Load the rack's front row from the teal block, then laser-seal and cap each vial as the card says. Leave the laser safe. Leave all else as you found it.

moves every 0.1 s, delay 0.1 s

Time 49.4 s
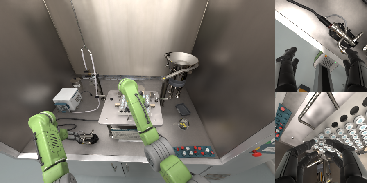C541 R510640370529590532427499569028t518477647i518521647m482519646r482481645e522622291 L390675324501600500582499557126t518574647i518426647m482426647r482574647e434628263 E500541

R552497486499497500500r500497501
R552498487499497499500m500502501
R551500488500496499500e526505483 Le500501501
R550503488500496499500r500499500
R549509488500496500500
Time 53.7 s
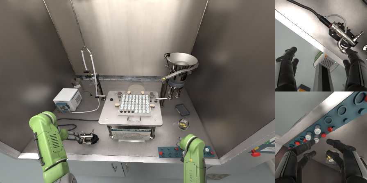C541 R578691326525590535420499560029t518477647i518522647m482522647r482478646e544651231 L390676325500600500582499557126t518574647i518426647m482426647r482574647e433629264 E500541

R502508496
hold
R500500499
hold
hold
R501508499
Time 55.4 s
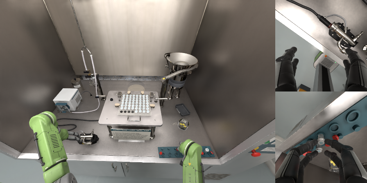C541 R578699325526591533420501560017t518483647i518517647m482515646r482485646e544651229 L390676325500600500582500557126t518574647i518426647m482426647r482574647e433629263 E500541

Ri500493498
Rt500506499i500494499
hold
R501497499i500493498
R501492499
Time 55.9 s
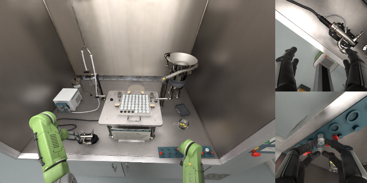C541 R578699325526591533420501560016t518485647i518516647m482509645r482490644e544651230 L390676325500600500582500557126t518574647i518426647m482426647r482574647e433629263 E500541

R499480500
R496463501
R488455505500501500500
R477458510
R470461514500502501500
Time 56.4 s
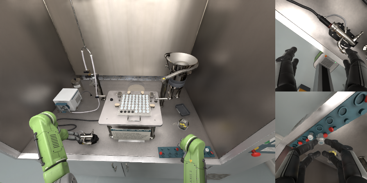C541 R576685326526590534420501561016t518485647i518516647m482509645r482490644e545650232 L390676325500600500582500557126t518574647i518426647m482426647r482574647e433629263 E500541

R467462516500502501500
R467463516500502500500
R467463515
R466463515499502501500
R466463515
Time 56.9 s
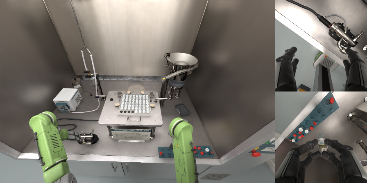C541 R557662335528590533423501563016t518485647i518516647m482509645r482491644e546644251 L390676325500600500582500557126t518574647i518426647m482426647r482574647e433629263 E500541

R466464516500501500500
R466466517500502500500
R464469518
R462471519500501501500
R461475520501502501500
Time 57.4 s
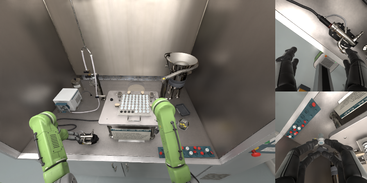C541 R537644345529591531425501566016t518485647i518516647m482509645r482491644e538630267 L390676325500600500582500557126t518574647i518426647m482426647r482574647e434629263 E500541

R461479522
R459483524501501501500
R458487525500501501500
R458491526500502500500
R458495527
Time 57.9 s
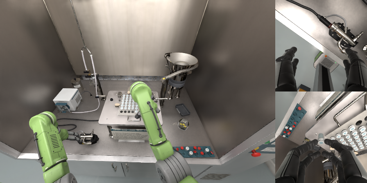C541 R517635357530591530427501568016t518485647i518516647m482509645r482491644e528620280 L390676325500600500582500557126t518574647i518426647m482426647r482574647e434629263 E500541

R458499527501501501500
R460501526
R468509521502501501500
R479521513
R491523506
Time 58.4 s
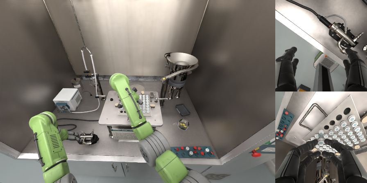C541 R494637372532590529430502571016t518485647i518516647m482509645r482491644e512615296 L390676324500600500582500557126t518574647i518426647m482426647r482574647e434629262 E500541

R499515501
R502507499
hold
hold
hold
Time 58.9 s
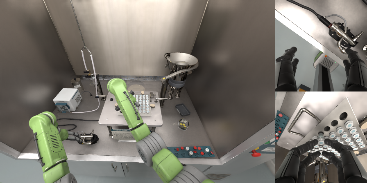C541 R492643373531590530429501571016t518485647i518516647m482509645r482491644e512618296 L390676324500600500582500557126t518574647i518426647m482426647r482574647e434629263 E500541

hold
hold
hold
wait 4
R502499498
hold
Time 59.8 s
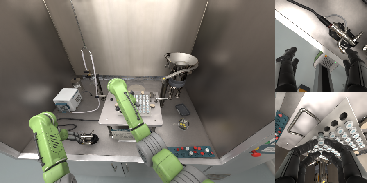C541 R493643373531590530429500571016t518485647i518516647m482509645r482491644e512618295 L390676324500600500582500557126t518574647i518426647m482426647r482574647e434629263 E500541

hold
hold
R501500499
R500501499
R500502499
R501502499
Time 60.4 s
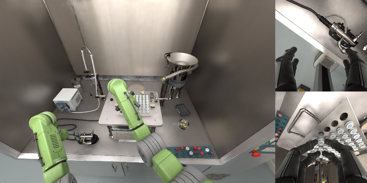C541 R492644373531590530429501571016t518485647i518516647m482509645r482491644e512618295 L390676324500600500582500557126t518574647i518426647m482426647r482574647e434629263 E500541

R502503499
R502505499
hold
hold
R501499498
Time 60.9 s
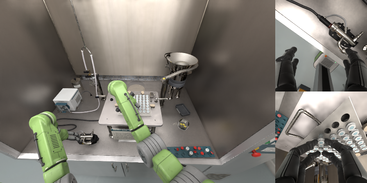C541 R493645373531590530429500571016t518485647i518516647m482509645r482491644e512620295 L390676324500600500582500557126t518574647i518426647m482426647r482574647e434629263 E500541

hold
hold
hold
R501505499
R501509499
R501508499
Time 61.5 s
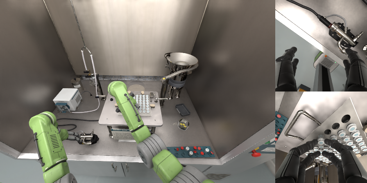C541 R493648373531590530429501571016t518485647i518516647m482509645r482491644e513621295 L390676324500600500582500557126t518574647i518426647m482426647r482574647e434629263 E500541

R501504498
hold
hold
R501500499
hold
